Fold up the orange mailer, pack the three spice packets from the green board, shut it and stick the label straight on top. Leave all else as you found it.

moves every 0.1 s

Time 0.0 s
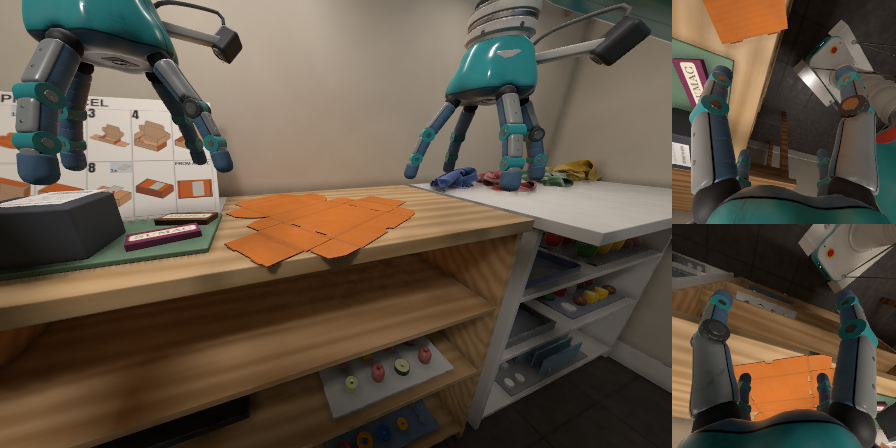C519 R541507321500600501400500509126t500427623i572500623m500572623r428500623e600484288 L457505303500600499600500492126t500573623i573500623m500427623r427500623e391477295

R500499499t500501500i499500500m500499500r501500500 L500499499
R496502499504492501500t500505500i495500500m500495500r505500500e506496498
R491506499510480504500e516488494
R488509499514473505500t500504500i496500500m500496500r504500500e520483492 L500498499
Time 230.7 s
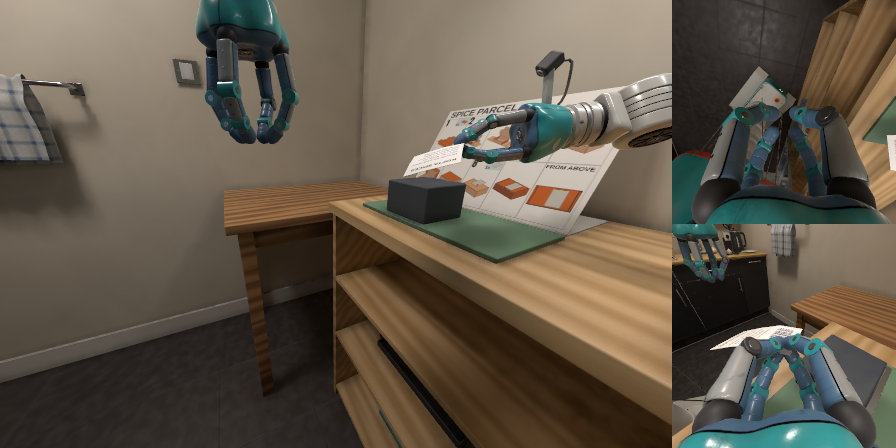C519 R549500345404517523529570566001t500493623i507500623m500507623r493500623e622456271 L477498319499600500512500599021t500517623i517500623m500483623r483500623e424414280

R471500462500480500500i490500494
R472500464500482500500
R483500478500489500500
R495499493
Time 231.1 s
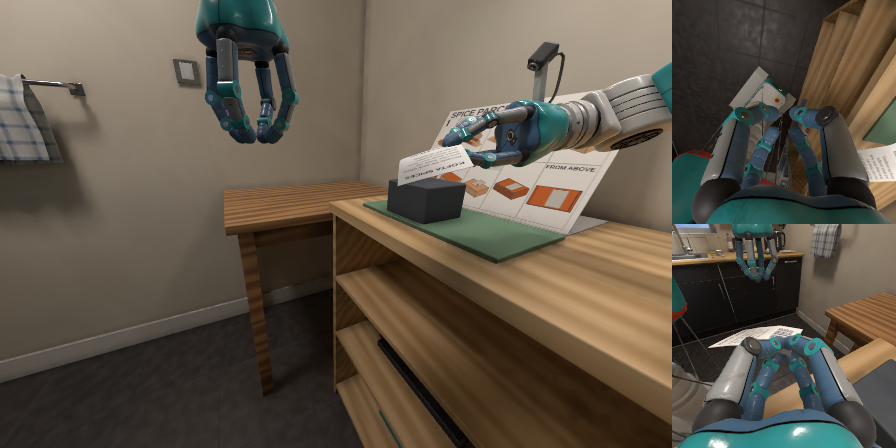C519 R540500332402517503514570570001t500493623i507500623m500507623r493500623e619455273 L477498319499600500512500599021t500517623i517500623m500483623r483500623e424414280

R500498499
hold
hold
hold
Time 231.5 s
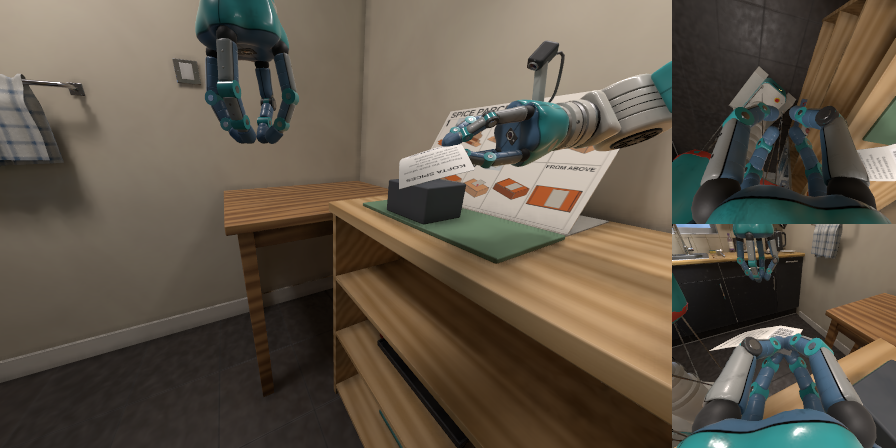C519 R540500333402517503514570570001t500493623i507500623m500507623r493500623e619455273 L477498319499600500512500599021t500517623i517500623m500483623r483500623e424414280

B500500498
R500499499 B499500490
B498500479
R501498498 B497500468
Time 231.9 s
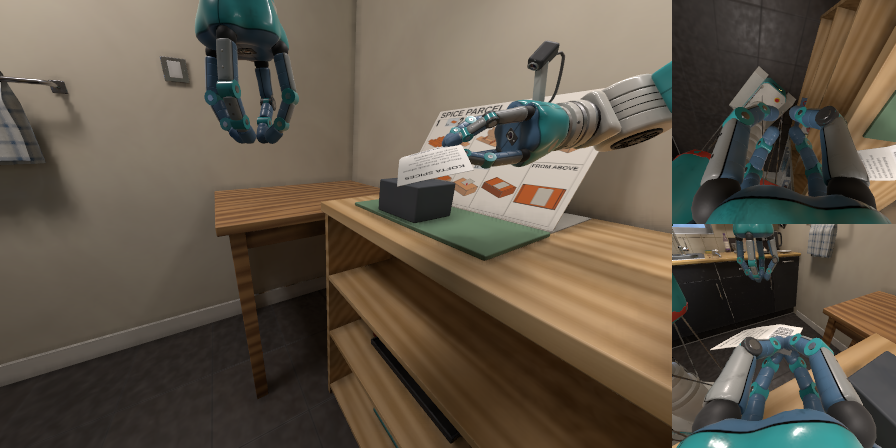C519 R540500332402517503514570570001t500493623i507500623m500507623r493500623e619455275 L477498318499600500512500599021t500517623i517500623m500483623r483500623e423414279

B496498460
R501499499 L501499500 B496497450
B495496441
B494494433
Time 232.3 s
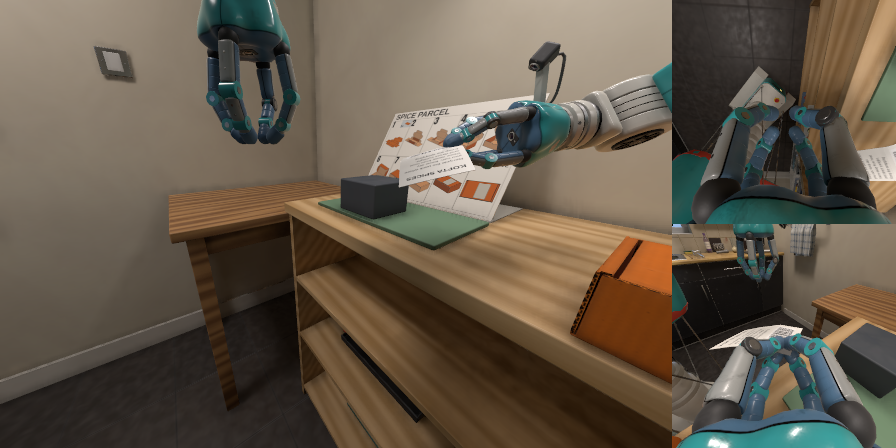C519 R540500332402517503514570570001t500493623i507500623m500507623r493500623e618455276 L478499319499600500512500599021t500517623i517500623m500483623r483500623e422414279

B494492428
B494489422
R501499500 L501499500 B493487416
B493485414
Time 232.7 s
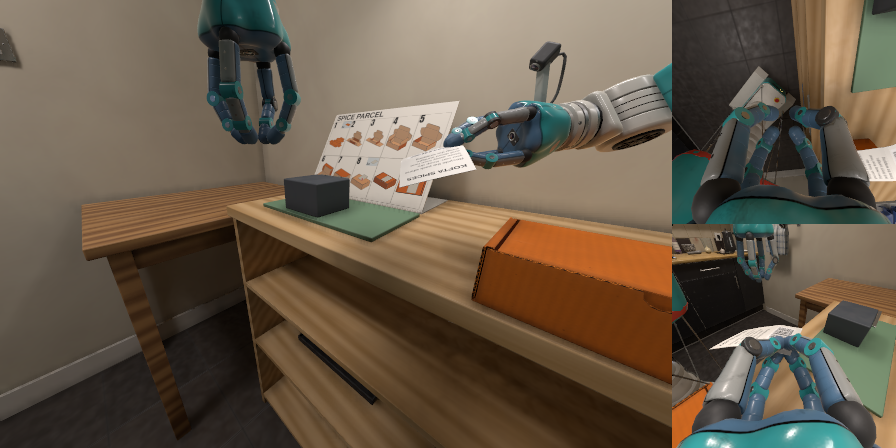C519 R541500332402517503514570570001t500493623i507500623m500507623r493500623e618455277 L478499319499600500512500599021t500517623i517500623m500483623r483500623e422414278

R500498499 L500498499 B493482413
B493479416
B493476420
B494474425
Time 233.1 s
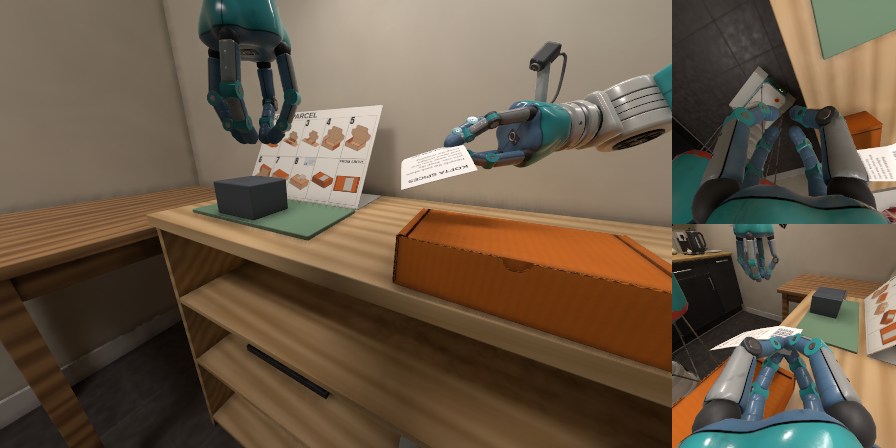C519 R541500332402517503514570570001t500493623i507500623m500507623r493500623e618455277 L478498319499600500512500599021t500517623i517500623m500483623r483500623e422414279

B494471434
B494468447
B495466457
B495464466
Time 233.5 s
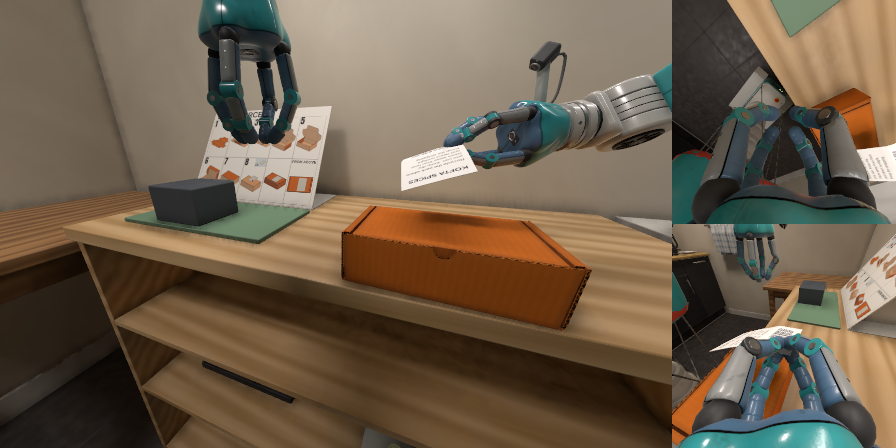C519 R541500332402517503514570570001t500493623i507500623m500507623r493500623e619455275 L478498319499600500512500599021t500517623i517500623m500483623r483500623e423414280

B496462482
R498498499 L498498499 B496461490
R499497499
hold
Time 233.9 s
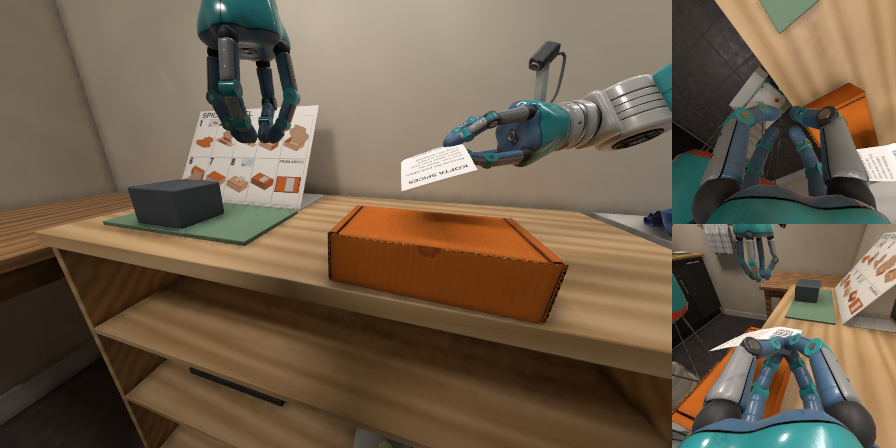C519 R540500333402517503514570570001t500493623i507500623m500507623r493500623e619455273 L478498319499600500512500599021t500517623i517500623m500483623r483500623e424414280

L499499499
hold
hold
hold
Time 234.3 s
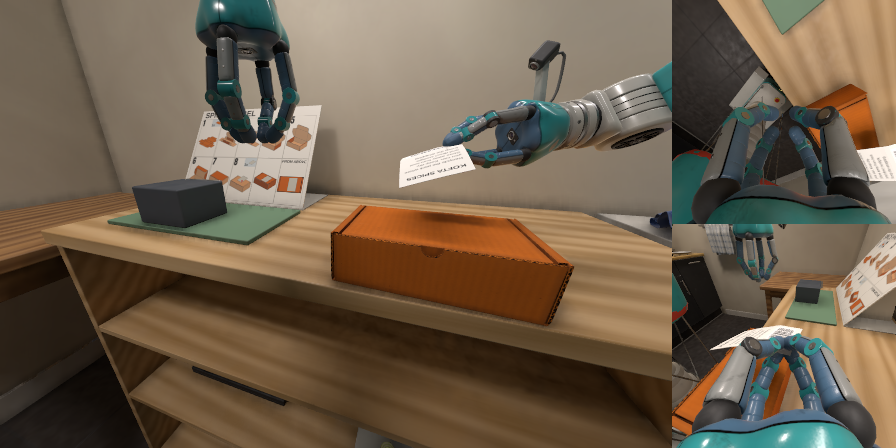C519 R540500332402517503514570570001t500493623i507500623m500507623r493500623e619455273 L478498318499600500512500599021t500517623i517500623m500483623r483500623e424414280

hold
hold
hold
R500501495504499503500 L519502493500490500500t500501500i502500500m500498500r498500500 B500500500
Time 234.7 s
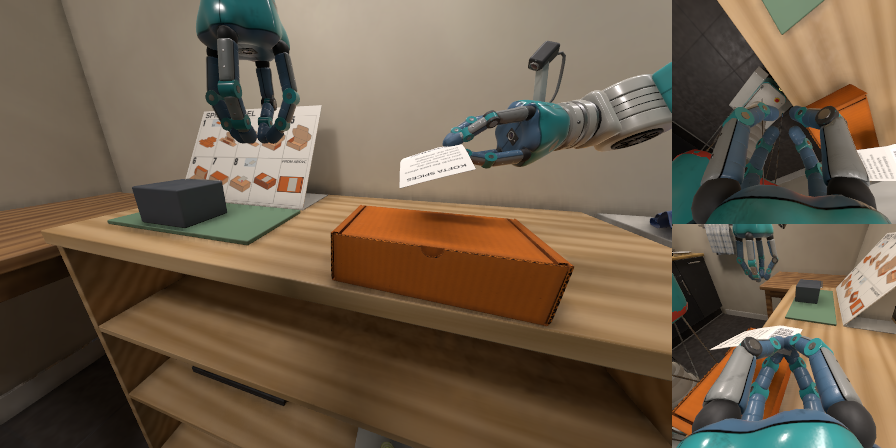C519 R540500332401517503514569571001t500493623i507500623m500507623r493500623e619455273 L478498318500600500510500599021t500517623i517500623m500483623r483500623e424414280

R500503491508499506500 L538505488500481500500t500509500i510500500m500491500r491500500
R500505491509499507500t500507495i490501494m500488493 L546507487500477500500
R503503486510499507500t500507496i490501495m500489494r509501495 L548504484501477499500
R500502486510499507500i490501495r509501495 L546504482501479499500
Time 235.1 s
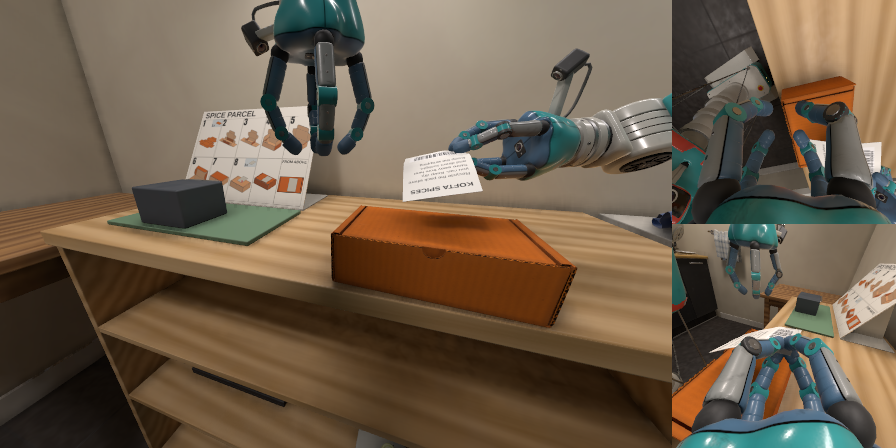C519 R541502328400506503506559580001t500493622i507500623m500507623r493500623e623460272 L499501312500600500477500597038t500526623i526500623m500475623r475500623e441413280

R498507490509498507500i490501495r509501495 L543508486500480499500
R498513491507498506500i490501494r509501495 L542512485500485499500
R498516490506499504500 L541513481500491499500
R498510492 L539515479
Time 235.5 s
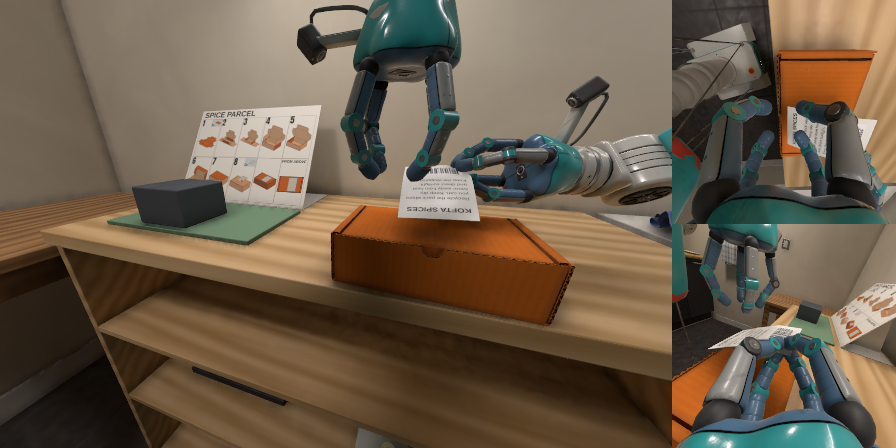C519 R540508324400498501500551586001t500493623i507500623m500507623r493500623e624468271 L517507305500600500458500591039t500526623i527500623m500474623r474500623e458417277

L535516481500499500500
R499499500500499500500 L521510490
L507502496
hold
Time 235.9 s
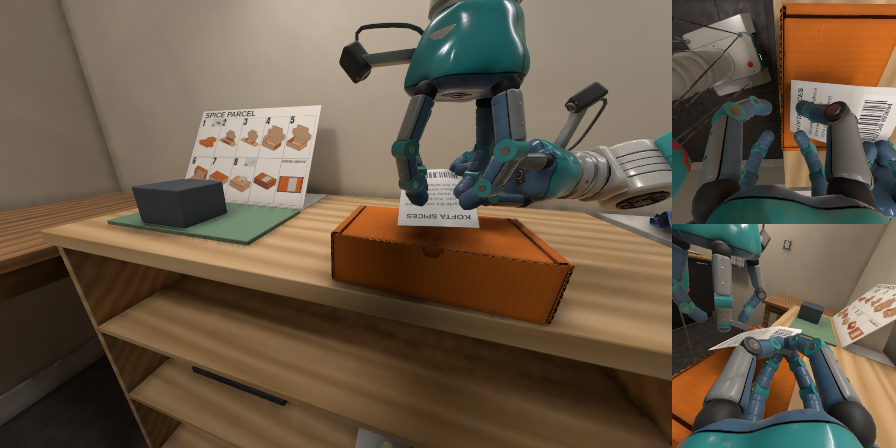C519 R540508324400498500499551586001t500493623i507500623m500507623r493500623e624469272 L525511301500600500458500591039t500526623i527500623m500474623r474500623e467421276

hold
hold
hold
hold
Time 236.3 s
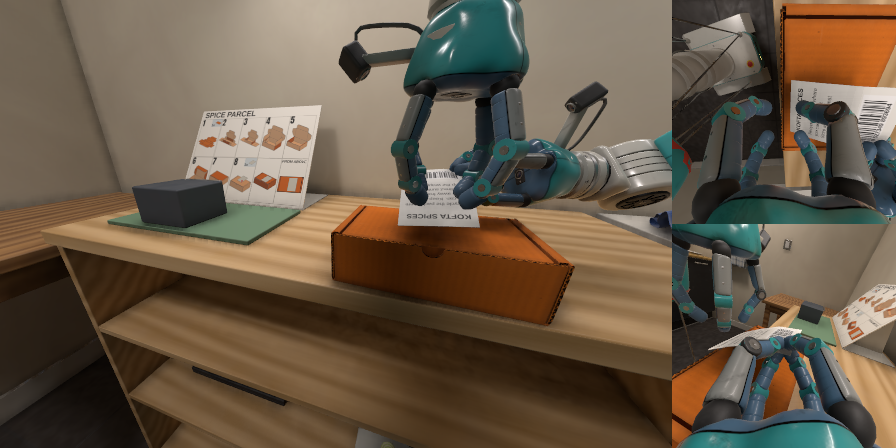C519 R540508324400498500499551586001t500493623i507500623m500507623r493500623e624468272 L524511301500600500458500591039t500526623i527500623m500474623r474500623e467420276

L500497500
hold
hold
hold
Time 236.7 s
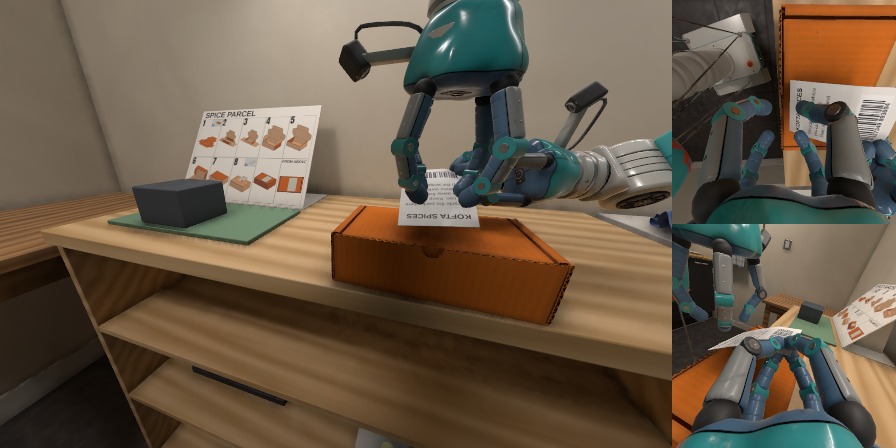C519 R540508324400498500499551586001t500493623i507500623m500507623r493500623e624468272 L524511302500600500458500591039t500526623i527500623m500474623r474500623e467420276

hold
Le494504508
Le489508515
L499499499e488510517
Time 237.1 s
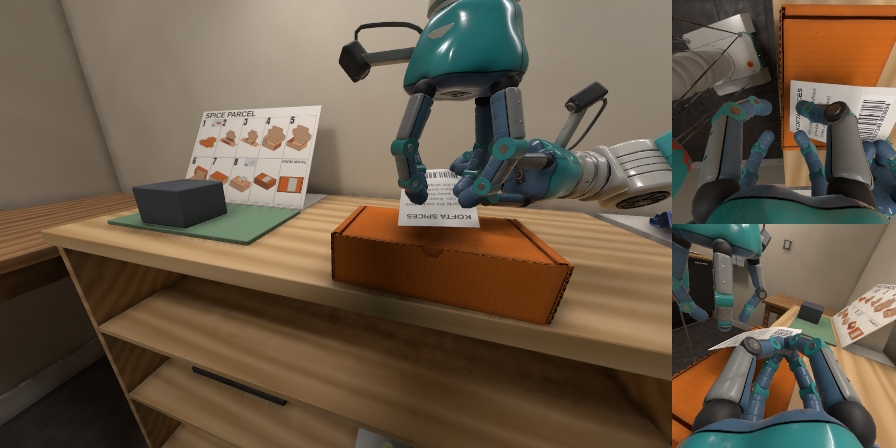C519 R540508324400498500499551586001t500493623i507500623m500507623r493500623e624468272 L525511302500600500458500591039t500526623i527500623m500474623r474500623e465422279

R499500499501501500500 L499502499e490512516
R499502498503501499500 L499510499e495513513
R500504499503502499500 L499516499
R500503499503502499500 L499516499
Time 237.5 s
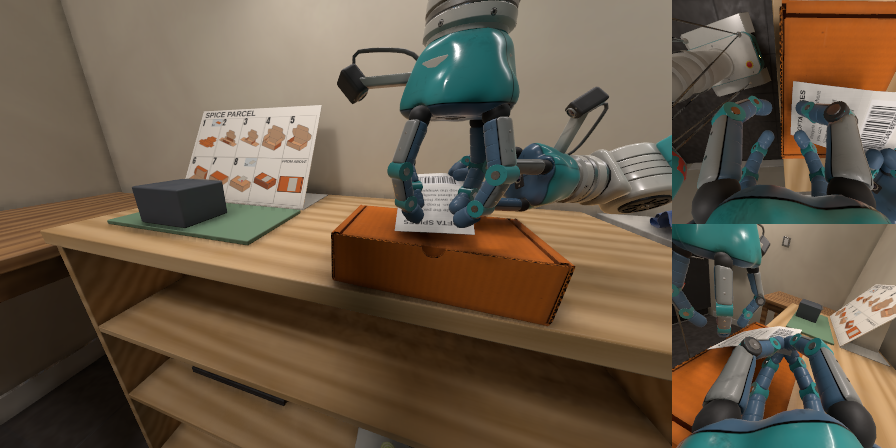C519 R540510324400499503502548588001t500493623i507500623m500507623r493500623e625469271 L524516302500600500458500591039t500526623i527500623m500474623r474500623e462427284

R500502498 L499514499
Ri490501495m500488493r509501495 L499510499
L500506499
L500503499
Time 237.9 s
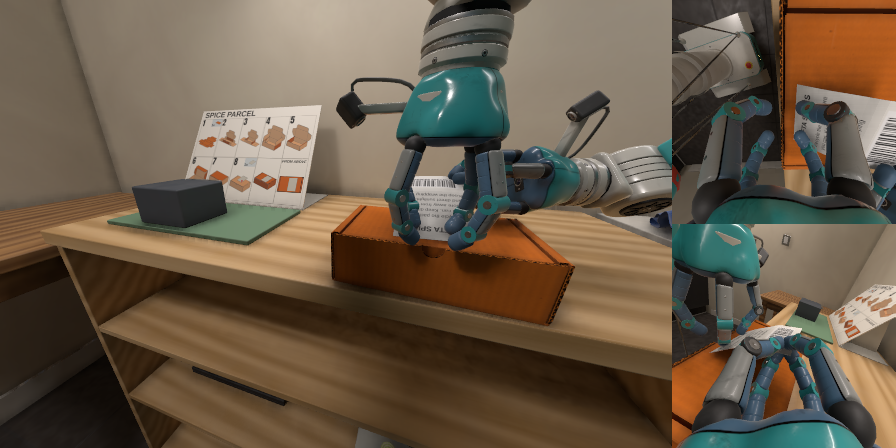C519 R540511324400499503502547588001t500493623i507500623m500507623r493500623e625470271 L524521301500600500458500591039t500526623i527500623m500474623r474500623e464429285

L500501499
hold
hold
Ri490501494r509501495
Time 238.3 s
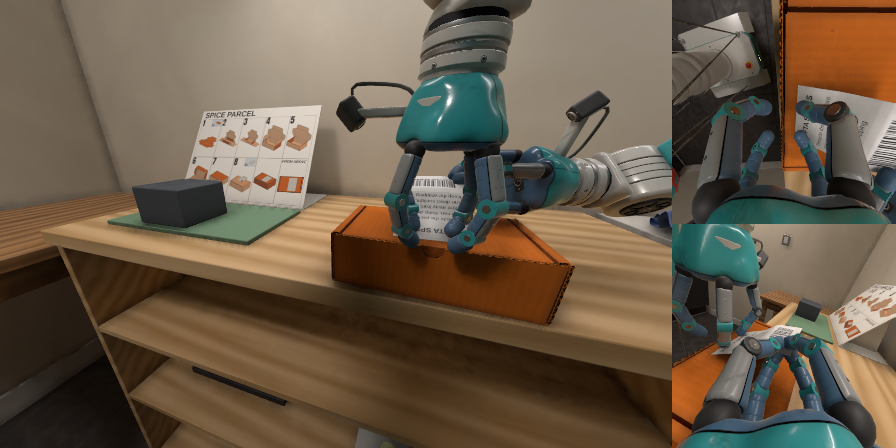C519 R540511324400499503502547588001t500493623i507500623m500507623r493500623e625470271 L524521301500600500458500591039t500526623i527500623m500474623r474500623e464430286

hold
R499498498i490501494r509501495
R498499496i490501494r509501495
R498499496i490501494r509501495 L500499499
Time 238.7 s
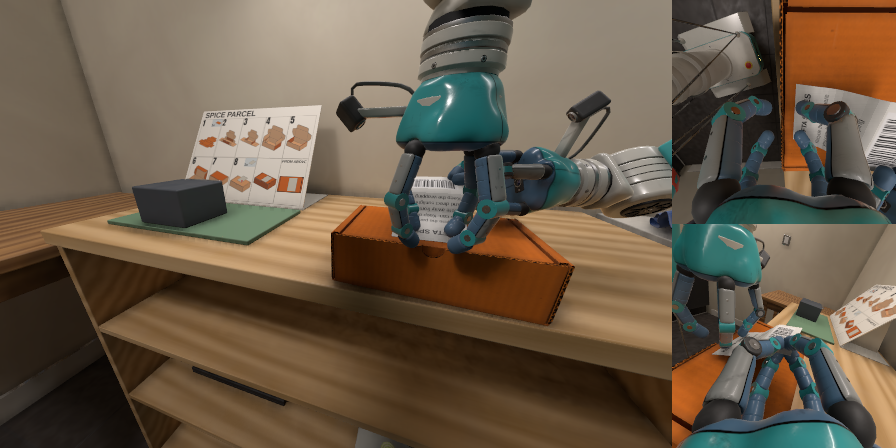C519 R539511323400499503502547588001t500493623i507500623m500507623r493500623e625470271 L524521301500600500458500591039t500526623i527500623m500474623r474500623e464430286

Ri490501494r509501495 L500501499
Ri490501494r509501495 L500503500
R500498499i490501494r509501495 L500503500
Ri490501494r509501495 L500503499
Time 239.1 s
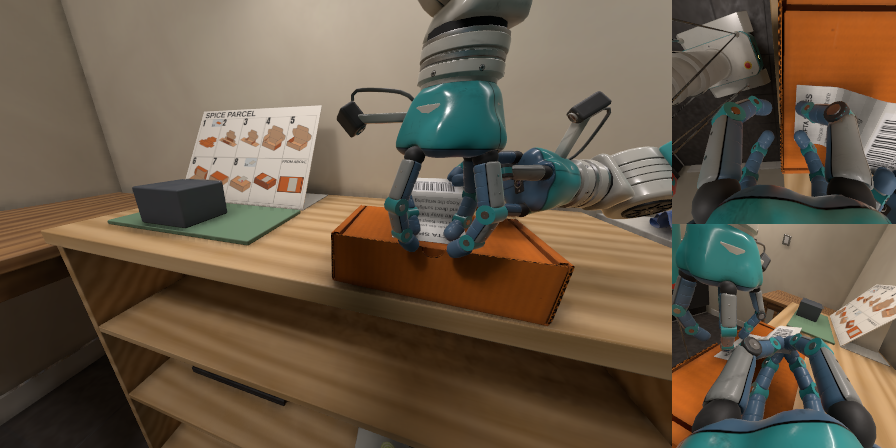C519 R539511323400499503502547588000t500493623i507500623m500507623r493500623e625470271 L524523302500600500458500591038t500526623i527500623m500474623r474500623e464430286

Ri490501494r509501495
Ri490501495r509501495 Lt500501500r499500500
Ri490501495r509501495
Ri490501495r509501495
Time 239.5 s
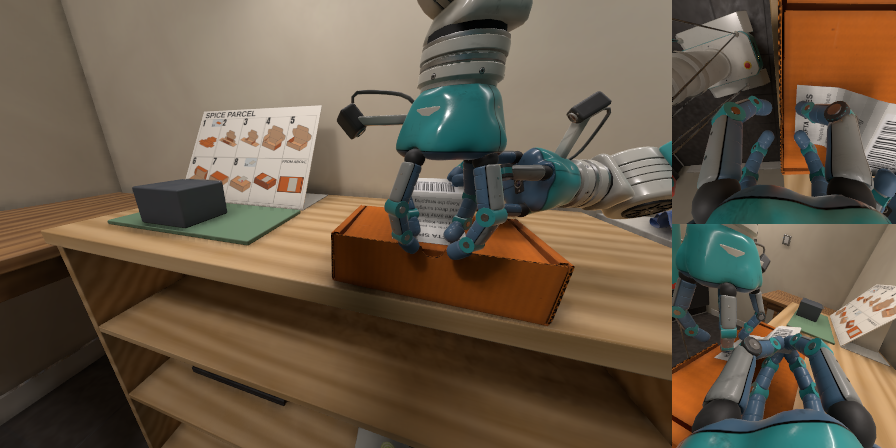C519 R539511323400499503502547588000t500493623i507500623m500507623r493500623e625470271 L524523302500600500458500591038t500526623i527500623m500474623r474500623e464431286

Ri490501494r509501495
Ri490501494r509501495
R501497499i490501494r509501495
Ri490501494r509501495
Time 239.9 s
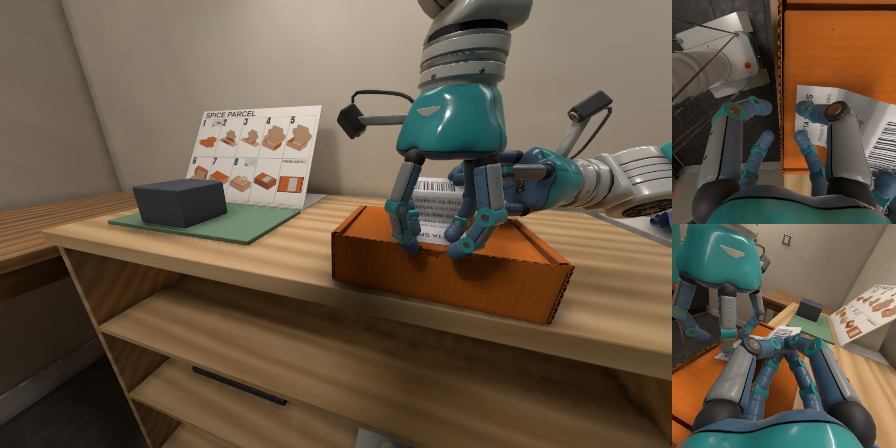C519 R539511323400499503502547588000t500493623i507500623m500507623r493500623e625470271 L524523302500600500458500591038t500526623i527500623m500474623r474500623e464431286

Ri490501494r509501495 Lt500502501
Ri490501494r509501495
Rt500506497i490501495r509501495 Lr499500501
Rt500505497i492501495m500490494r507501496
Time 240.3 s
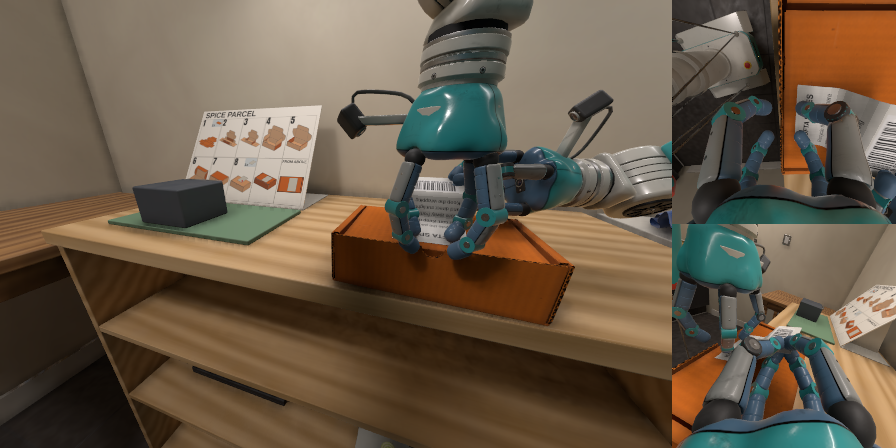C519 R539511323400499503502547588000t500493623i507500623m500507623r493500623e625470271 L524523302500600500458500591039t500526623i527500623m500474623r474500623e464431286

R500496500t500502499i497500499m500496498r503500499 Lt500502501
R500494500t500499500i501500500m500501500r499500500
Rt500498500i502500500m500502500r498500500
R501497499t500500499i500500499m500500499r500500499 L499501499r499500500
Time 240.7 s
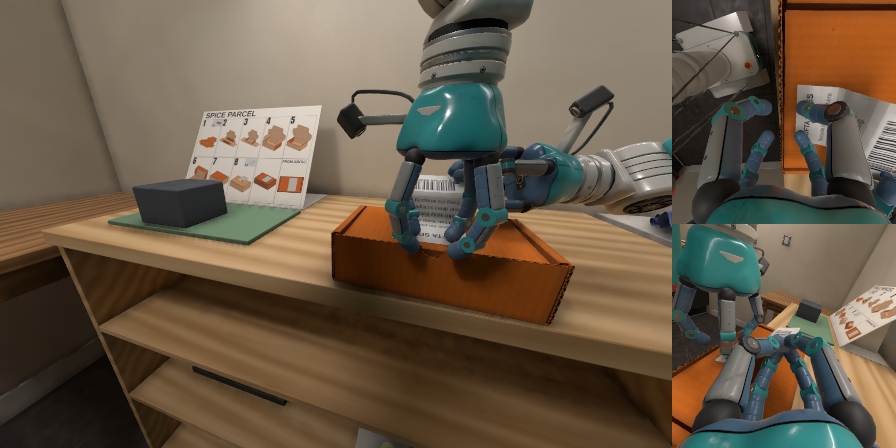C519 R539510323400499503502547588004t500491623i509500623m500509623r490500624e625469271 L524523302500600500458500591039t500526623i527500623m500474623r474500623e464430286

R507497500t500499499i500500499m500501499r500500499 Lt500502501
R515496503t500497500i502500500m500503500r498500499
R523495510498500498500t500487500i513500499m500514500r489500498
R525495518495500495500t500480500i522500499m500521500r479500497
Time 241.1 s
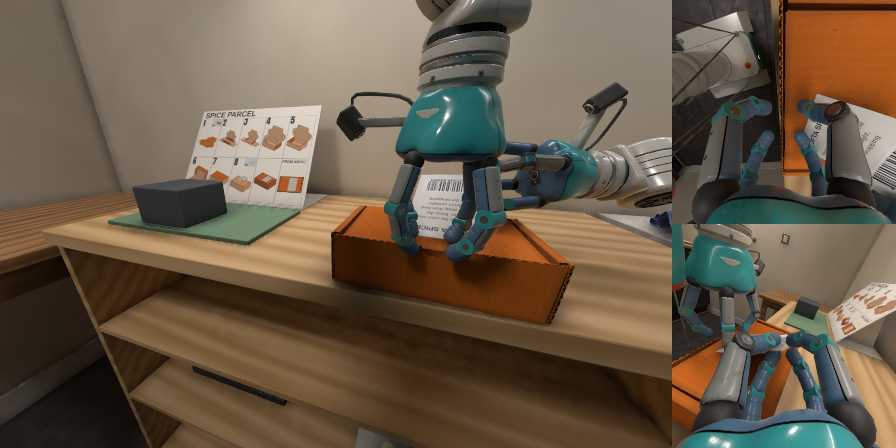C519 R547509326400502503503549587019t500483623i515500622m500515623r484500623e626468269 L524523301500600500458500591040t500528624i527500623m500474623r473500623e464431286

R517496522491499492500t500483500i519500500r476500497 Lt500499499
R506499522488498490500i512500501m500512501r479500498
R498501522486499489500r491500500 Lr501500500
R494503522487499489500t500495500i505500500m500506500r498500502
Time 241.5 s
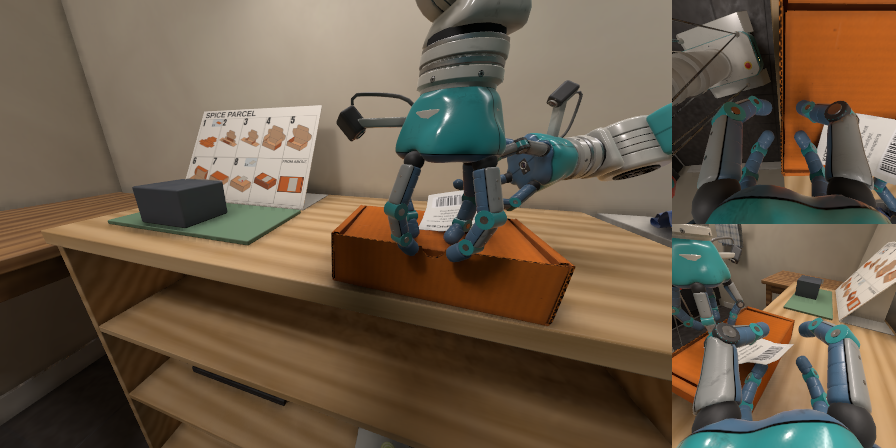C519 R549510336401517499510563577047t500469623i530500623m500530623r463500621e620464275 L524523301500600500458500591039t500527623i527500623m500474623r473500623e464431286

R487511522490499491500t500491500i510500500m500510500r497500502
R480520521493500494500
R475527514i506500500e470515521
R474528506r498500501e475515516
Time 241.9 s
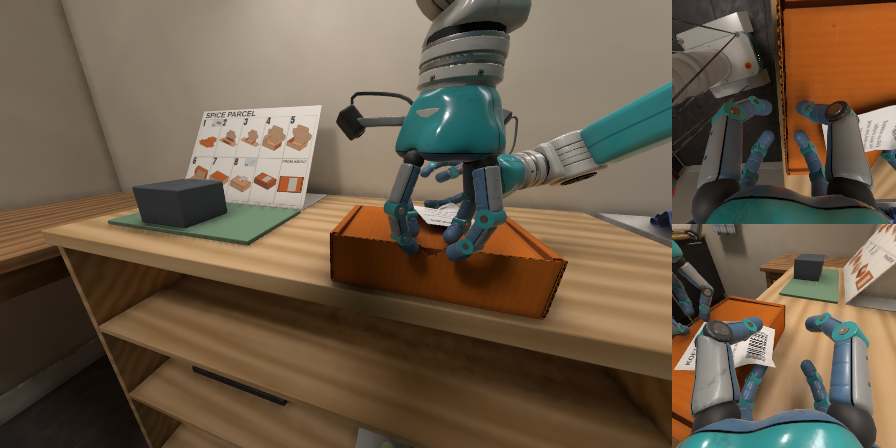C519 R540520343403524496514569571064t500461623i539500623m500539623r462500622e607468284 L524523301500600500458500591039t500527623i527500623m500474623r474500623e464431286

R481518499r497500501
R492506494
hold
hold
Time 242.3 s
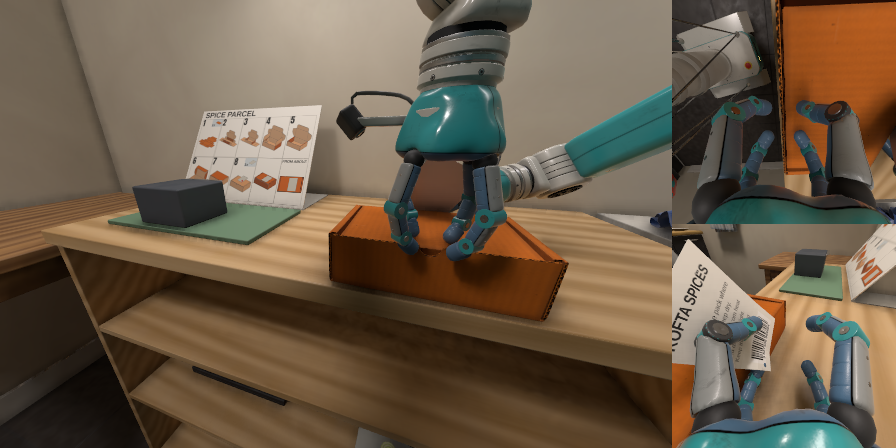C519 R536523342403524497515568571065t500461623i539500623m500539623r460500623e605470286 L524523301500600500458500591039t500527623i527500623m500474623r474500623e464431286

R500498499
hold
hold
hold
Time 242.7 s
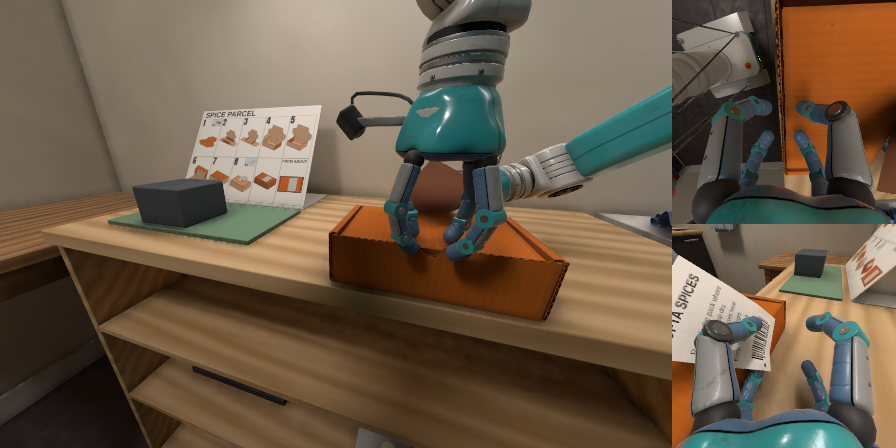C519 R536523342403524497515568571065t500461623i539500623m500539623r460500623e605470286 L524523301500600500458500591039t500527623i527500623m500474623r474500623e464431286

hold
hold
Rr501500500
hold
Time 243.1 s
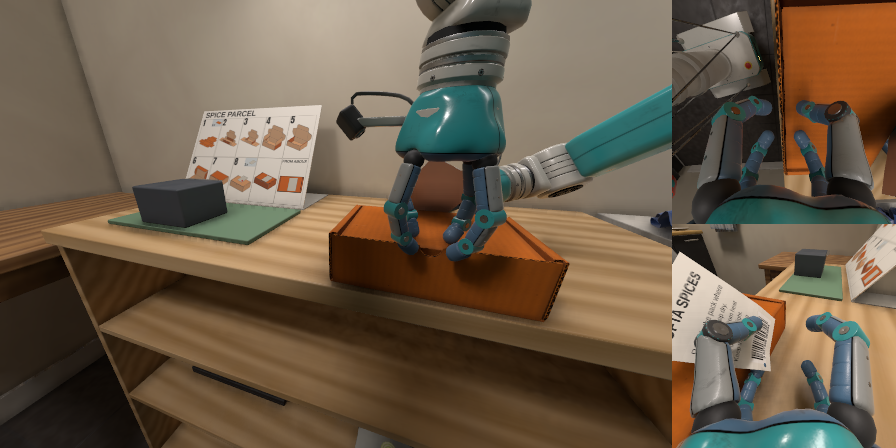C519 R536523342403524497515568571065t500461623i539500623m500539623r460500623e605470286 L524523301500600500458500591039t500527623i527500623m500474623r474500623e464431286

Rt500504500i495500500m500495500r500500499 L500496499
R500499499498500500500r499500500 L500488499
R501499500496500500500t500504500i495500500m500495500r499500500 L500478500t500495500i495500500m500504500r505500500
R501500500495501500500t500504500i495500500m500495500 L502468505500498500500t500490500i491500500m500509500r509500500
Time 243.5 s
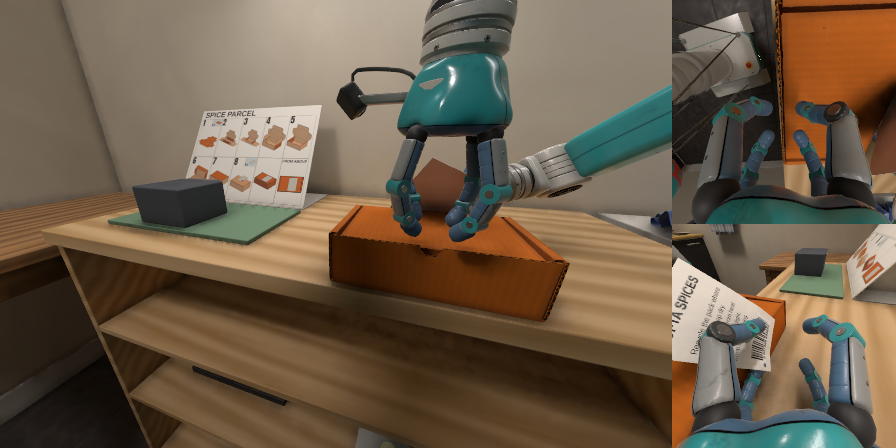C519 R537523343403524497515571569056t500465623i535500623m500535623r460500623e605470286 L524517302500600500458500591035t500524623i525500623m500476623r476500623e463429285

R500500500495501500500t500504500i495500500m500495500 L503467509500496500500t500496499i494500498m500505498r506500498
R500500499496501500500t500504500i495500500m500495500 L503479506t500498500i497500500m500502500r503500500
R500499499496501501500t500504500i495500500m500495500 L501492502t500496500i496500500m500504500r504500500
R500499499495501501500t500504500i495500500m500495500 Lt500496501i497500501m500502501
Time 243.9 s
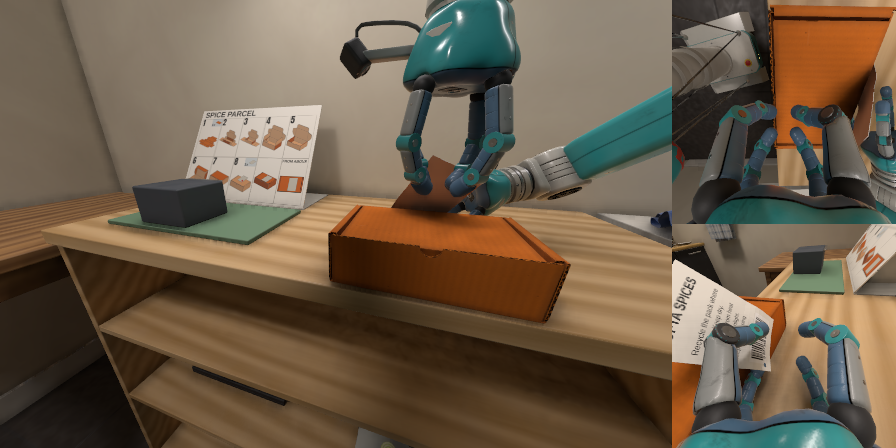C519 R537524343403523496516576563045t500470623i529500623m500529623r460500623e604470286 L525510305500600500455500589024t500518623i519500623m500481623r482500623e462426284

R500499499496501500500t500504500i495500500m500495500 Lt500496500i496500500m500504500
R500499499496501500500t500504500i495500500m500495500 Lt500498499i497500499m500503499r504500499
R500499499496501501500t500504500i495500500m500495500 Lt500494497i491500496m500509496r509500496
R500500499495501501500t500504500i495500500m500495500 Lt500498499i498500499m500501499r502500499
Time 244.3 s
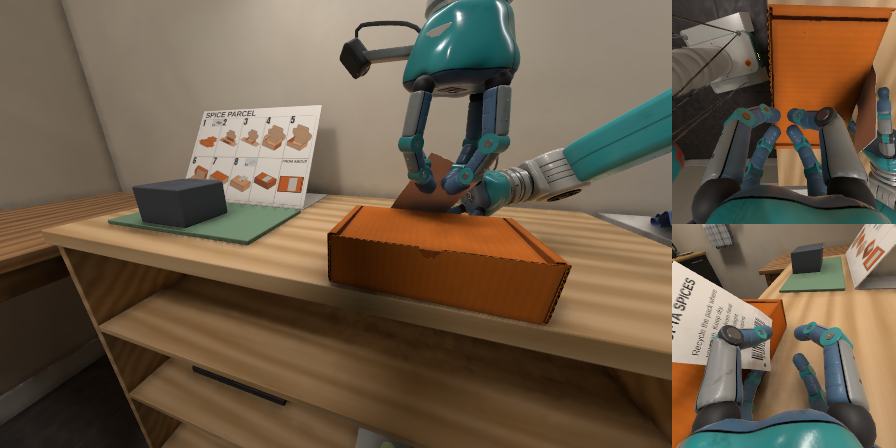C519 R537524343403522496516580558035t500475623i523500623m500523623r460500623e604471286 L525510305500600500455500589013t500513621i513500621m500487621r488500621e462426284

R500499499495501500500t500504500i495500500m500495500 Lt500496499i494500498m500505498r505500498
R500499498496501500500t500504501i495500500m500495500 Lt500494498i491500496m500508497r508500496
R500499498496502500500t500504501i495500500m500495500 Lt500493497i490500495m500510496r510500495
R501500499496502500500t500504500i495500500m500495500 Lt500505502i506500503m500495503r494500503
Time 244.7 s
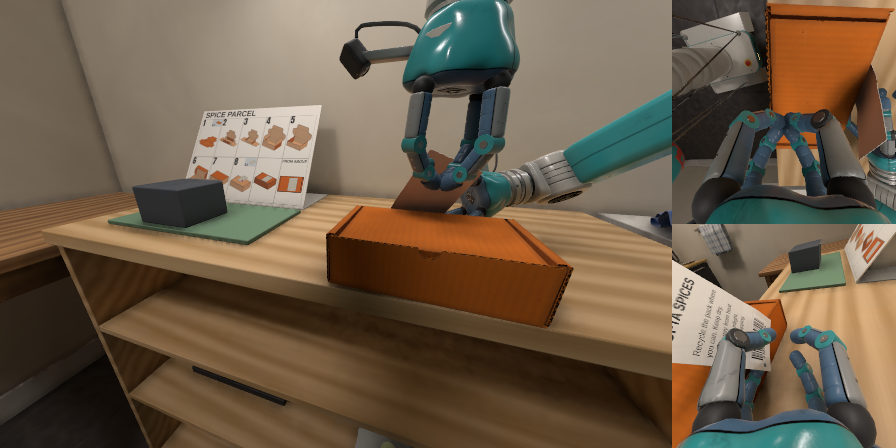C519 R537524342402522497517584552024t500480624i518500623m500518623r460500623e604471286 L525510305500600500455500589004t500509620i507500619m500492619r493500619e462426284

R501499499496501501500t500506500i495500500m500494500
R500499499495501501500t500506500i495500500m500494500
R500499499496501500500t500505500i495500500m500494500 Lt500502501
R500499499498500500500t500506500i494500500m500494500 Lr498500501
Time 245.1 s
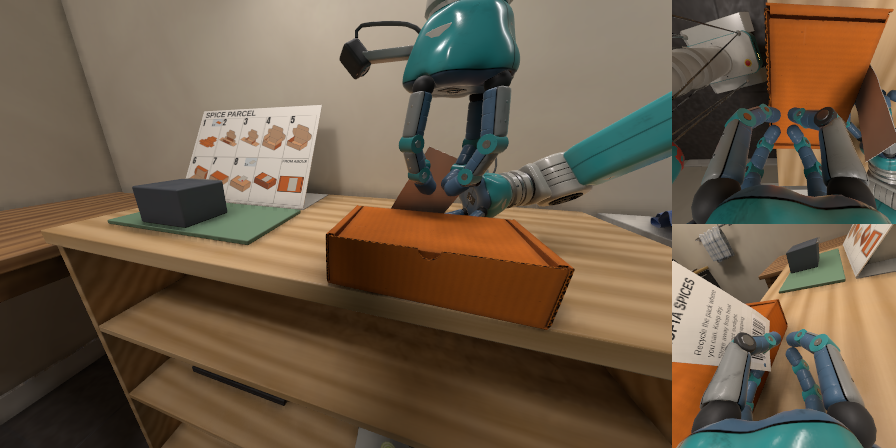C519 R537525342402521497517587546011t500487623i512500624m500511624r460500623e604471286 L525510305500600500455500589017t500515623i515500623m500485623r486500623e462426284

Rt500506500i494500500m500494500
Rt500506499i494500499m500494499
Rt500506499i494500499m500494499
Rt500505500i494500499
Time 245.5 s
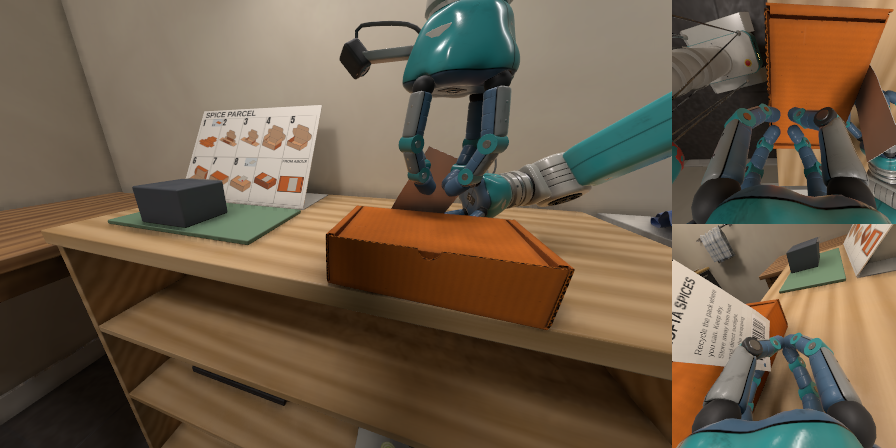C519 R537525342402521496517587546000t500493623i508500624m500507624r460500623e604472286 L525510305500600500455500589017t500515623i515500623m500485623r485500623e462426284

Rt500503500i497500499m500497499r501500500
Rt500503497i492500495m500492495r507500499
Rt500507495i487500492m500487492r512500498
Rt500509493i483500489m500484489r515500496 L500499499
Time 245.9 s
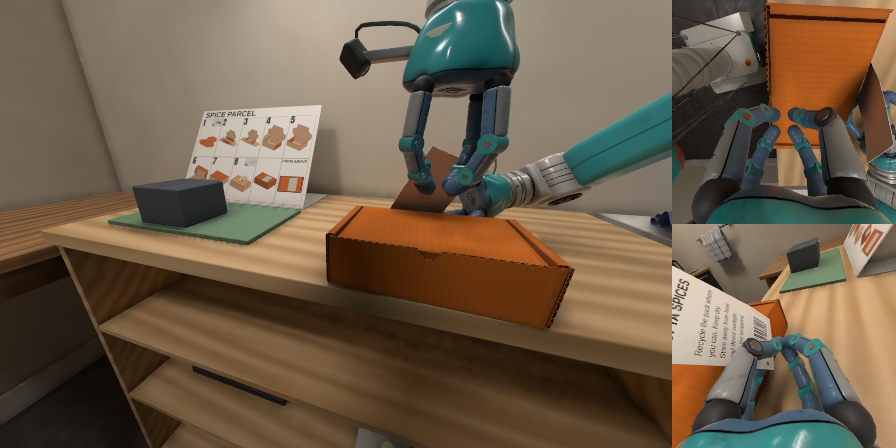C519 R537525342402521496517587546000t500494623i507500624m500505623r468500622e604472286 L525510305500600500455500589017t500515623i515500623m500485623r485500623e462426284

Rm500485490r511500497 L500500499
Rt500510495i483500490m500484491r507500499
Rm500484491
Ri483500490r502500500
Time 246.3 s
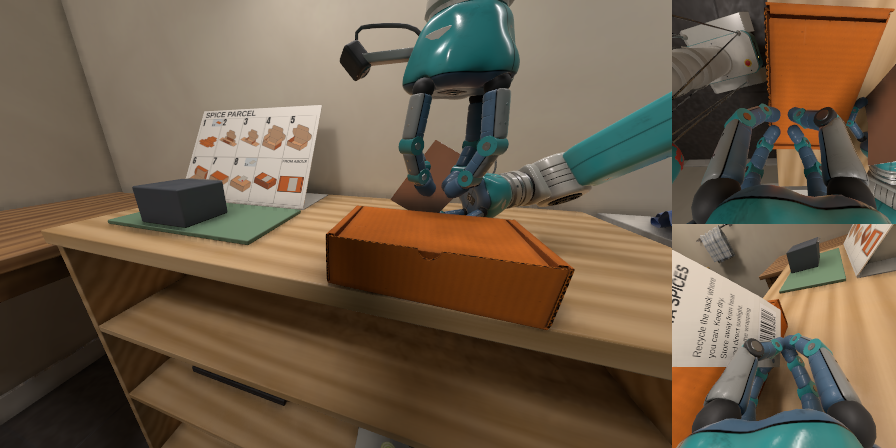C519 R537525342402521496517587546000t500495623i507500624m500504623r476500620e604472286 L525510305500600500455500589017t500515623i515500623m500485623r485500623e462426284

Rt500510495i481500490m500483490r502500500
Rt500511494m500482490
Ri481500489m500481491r502500500
Rt500512493i480500488m500480491r502500499
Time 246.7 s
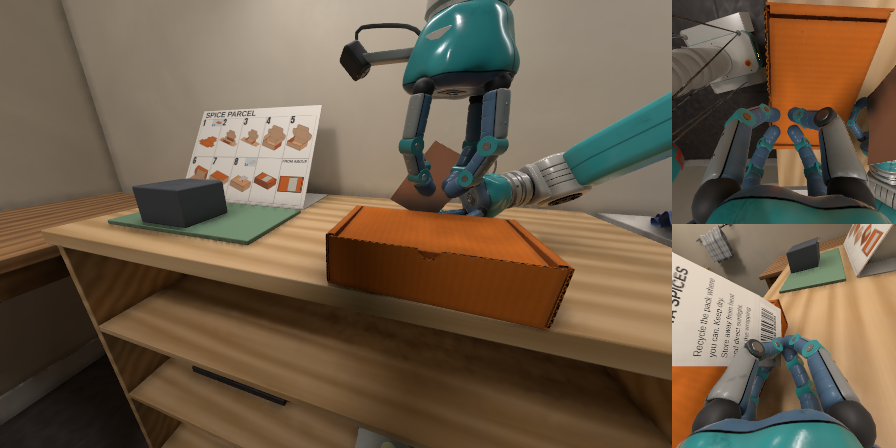C519 R537525342402521496517587546000t500495623i507500625m500504625r478500620e604472286 L525510305500600500455500589017t500515623i515500623m500485623r485500623e462426284

Rm500479490
Ri479500489m500479490
Rm500479489
Rt500513493i478500488
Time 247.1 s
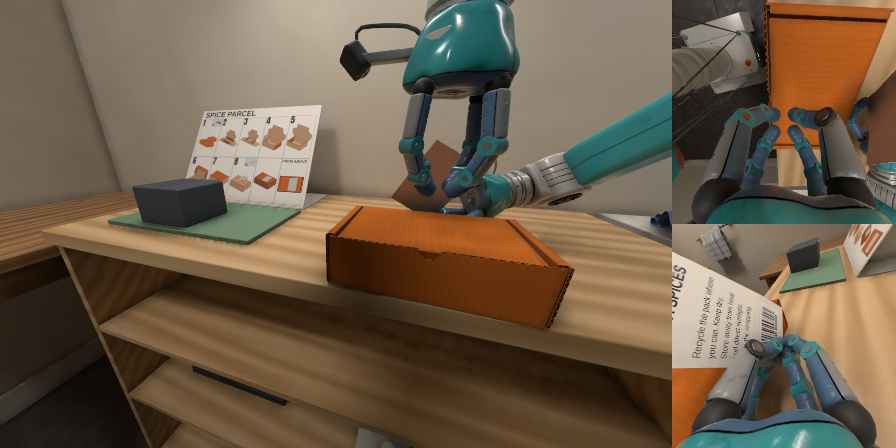C519 R537525342402521496517587546000t500495623i507500626m500503627r479500619e604472286 L525510305500600500455500589017t500515623i515500623m500485623r485500623e462426284

R500491499501501499500i477500488m500478488 L493497501
R500475499502501498500i477500488 L478495506
R501466499505503495500i476500488r501500500 L468493511499500497500t500503500i503500500m500497500r497500500
R500470495509505492500t500514492 L469494512498500493500
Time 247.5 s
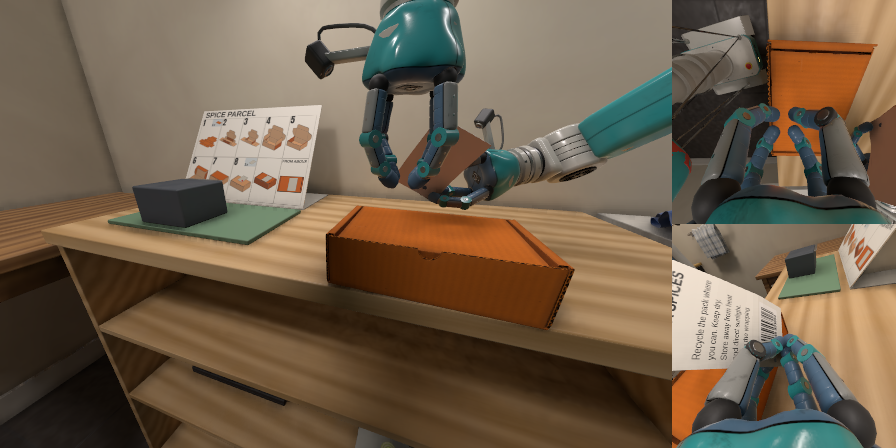C519 R538515342403526501523583550000t500494624i507500627m500503626r480500619e606463284 L516508308503600499455502589020t500517623i516500623m500484623r484500623e454424286

R500478492512505490500 L477496510497501489500
R501483490512506489500t500511495i480500491m500483492r496500502 L485498507496501486500
R500486490512506489500t500509496i484500493m500488494r492500502 L491499506496501484500
R499489489513506489500i483500492m500487493r494500502 L494499505496501484500
